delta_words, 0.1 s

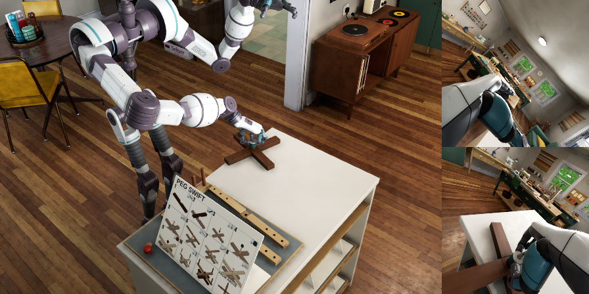R 82 1280 1559, 3 100 -2, 97 -3 -24, 13, tips 24 34 133, 26 80 135, 8 56 79. L 219 768 1870, 2 12 -99, -100 2 -2, 119, tips 21 13 152, 30 -130 154, 6 -130 154. Base. Camera 1329, -4 64 77, 100 6 0

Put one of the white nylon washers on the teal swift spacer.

R right 18 up 1 near 8 tipaway 0 close 13t500505498i501493498m500500500 L right 0 B500500500
